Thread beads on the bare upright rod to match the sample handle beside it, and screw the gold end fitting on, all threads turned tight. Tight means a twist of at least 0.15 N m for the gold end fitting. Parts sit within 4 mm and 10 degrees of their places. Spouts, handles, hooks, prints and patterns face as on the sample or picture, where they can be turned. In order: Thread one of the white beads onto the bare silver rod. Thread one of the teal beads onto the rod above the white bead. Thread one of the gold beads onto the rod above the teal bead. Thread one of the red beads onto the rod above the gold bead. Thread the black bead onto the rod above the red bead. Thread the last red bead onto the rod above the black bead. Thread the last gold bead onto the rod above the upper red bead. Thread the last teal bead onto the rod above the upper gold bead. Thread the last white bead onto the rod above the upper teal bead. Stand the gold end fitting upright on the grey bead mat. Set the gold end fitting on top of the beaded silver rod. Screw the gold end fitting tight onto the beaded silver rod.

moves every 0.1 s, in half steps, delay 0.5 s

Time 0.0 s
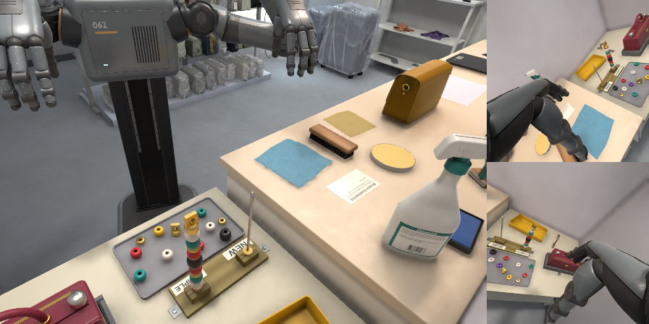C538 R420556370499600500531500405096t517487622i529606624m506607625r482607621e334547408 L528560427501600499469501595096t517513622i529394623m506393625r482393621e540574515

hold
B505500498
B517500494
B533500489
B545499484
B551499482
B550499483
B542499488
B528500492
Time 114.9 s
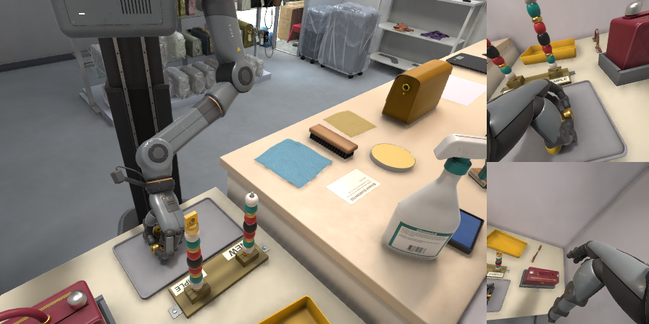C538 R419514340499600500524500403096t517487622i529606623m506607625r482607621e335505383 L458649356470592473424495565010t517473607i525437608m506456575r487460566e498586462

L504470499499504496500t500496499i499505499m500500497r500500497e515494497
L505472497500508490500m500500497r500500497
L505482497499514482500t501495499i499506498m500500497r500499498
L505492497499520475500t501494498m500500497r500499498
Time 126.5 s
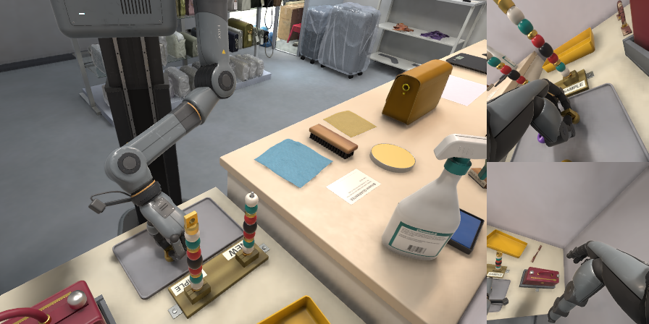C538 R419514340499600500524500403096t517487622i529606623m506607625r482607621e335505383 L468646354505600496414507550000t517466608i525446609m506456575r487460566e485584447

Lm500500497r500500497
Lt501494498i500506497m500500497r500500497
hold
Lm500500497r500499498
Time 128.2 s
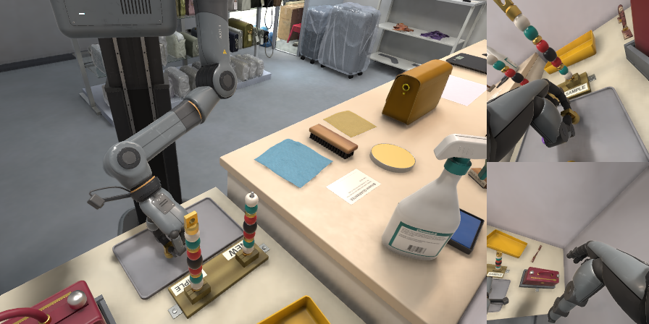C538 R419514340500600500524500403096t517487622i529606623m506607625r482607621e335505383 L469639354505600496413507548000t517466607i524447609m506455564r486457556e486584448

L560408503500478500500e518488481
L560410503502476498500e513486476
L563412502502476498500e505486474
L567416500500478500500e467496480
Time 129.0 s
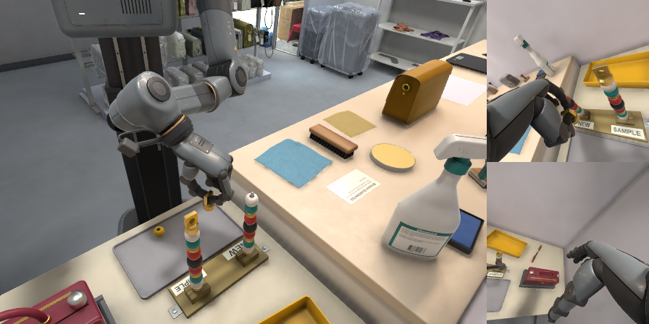C538 R419514340499600500524500403096t517487622i529606623m506607625r482607621e335505383 L494600355506600497402506517000t517466607i524447609m506455564r486457556e493581443

L520500502500496498500
hold
hold
hold
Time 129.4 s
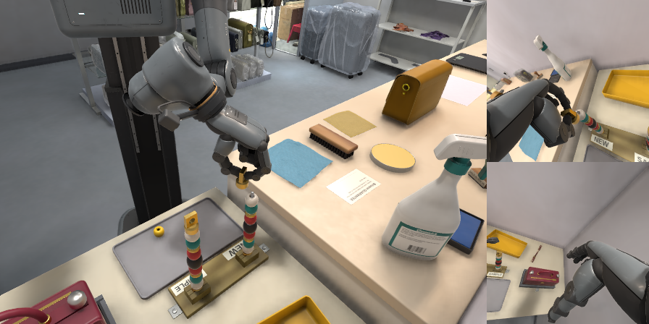C538 R419514340500600500524500403096t517487622i529606623m506607625r482607621e335505383 L508589356505600498400505504000t517466607i524447609m506455564r486457556e487580440

hold
hold
hold
hold
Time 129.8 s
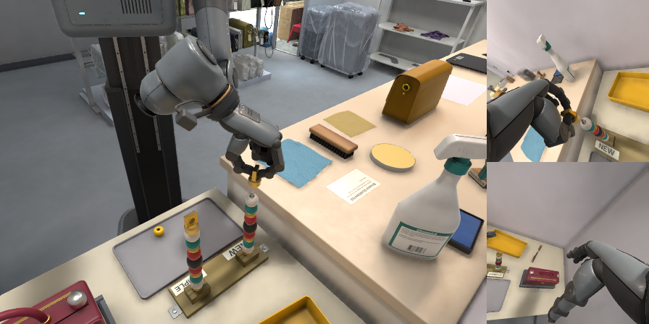C538 R419514340499600500524500403096t517487622i529606623m506607625r482607621e335505383 L511589356506600498400506502000t517466607i524447609m506455564r486457556e487580440

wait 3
L499504496
L499510494
L498514491
L497516493
L499512496
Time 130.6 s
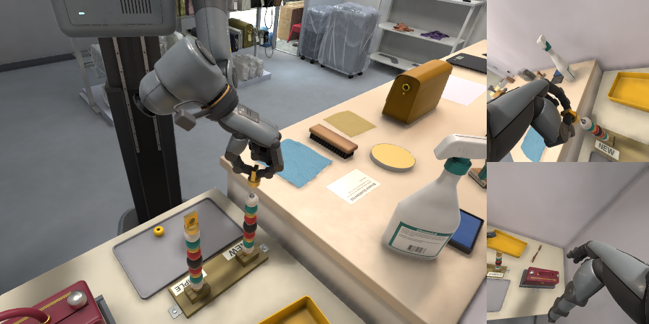C538 R419514340499600500524500403096t517487622i529606623m506607625r482607621e335505384 L511589356506600498400506502000t517466607i524447609m506455564r486457556e487580440

L500510498
hold
hold
hold
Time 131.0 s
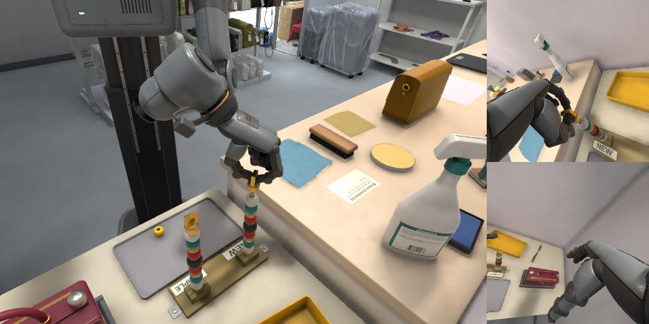C538 R419514340499600500524500403096t517487622i529606623m506607625r482607621e335505384 L510592355506600498400506502000t517466607i524447609m506455564r486457556e487580440

L500500502
L500504502
L500506500
L500508500
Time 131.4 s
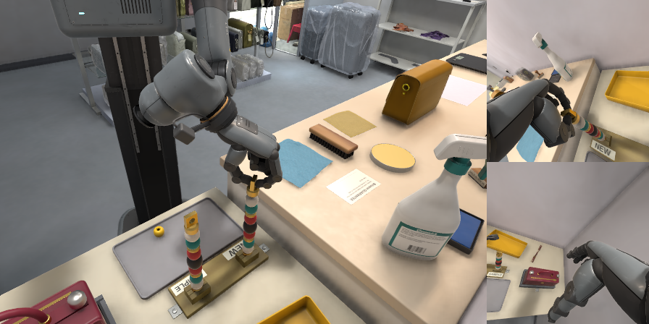C538 R419514340499600500524500403096t517487622i529606623m506607625r482607621e335505384 L511593354506600498400506502000t517466607i524447609m506455564r486457556e487580440

L500508502
L500500500
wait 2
L500500500
hold
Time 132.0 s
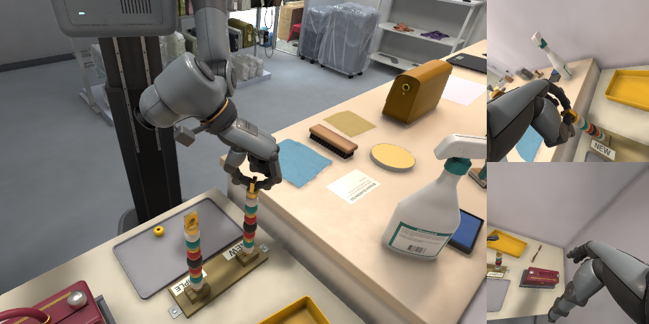C538 R419514340499600500524500403096t517487622i529606623m506607625r482607621e335505384 L511594354506600498400506502000t517466607i524447609m506455564r486457556e487580440

hold
L500500500503512505500
L500500500506526511500
L502500498504546509500
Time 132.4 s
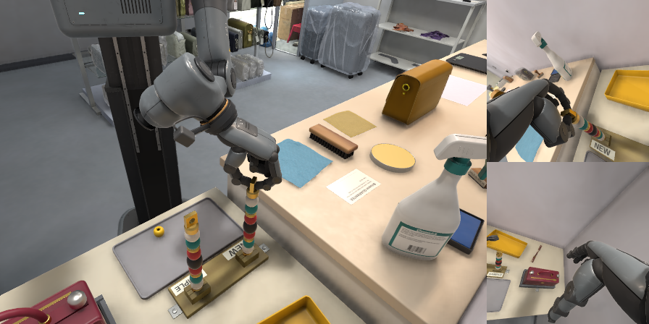C538 R419514340499600500524500403096t517487622i529606623m506607625r482607621e335505384 L511594354506600498400506502000t517466607i524447609m506455564r486457556e487580440

L502500498501562504500e545512543
L500500500500568502500
L500500500500570502500
L500500498500570502500e544502545
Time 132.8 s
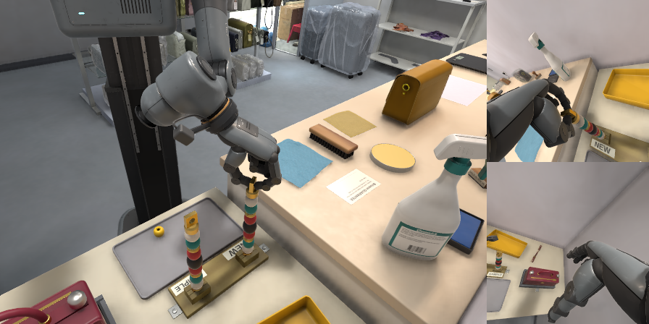C538 R419514340500600500524500403096t517487622i529606623m506607625r482607621e335505384 L510594354502600500401502512000t517466607i524447609m506455564r486457556e488581441

L498500498500568502500
L498500498500568502500
L500500498500570502500
L500500498500570502500
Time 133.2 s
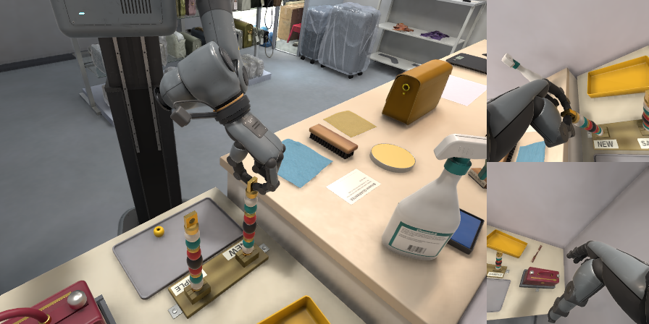C538 R419514340500600500524500403096t517487622i529606623m506607625r482607621e335505383 L511594354501600501418500558000t517466607i524447609m506455564r486457556e497583451

L500500498500566502500
L500500500500548500500
L498500500500532500500
L498500500500524502500
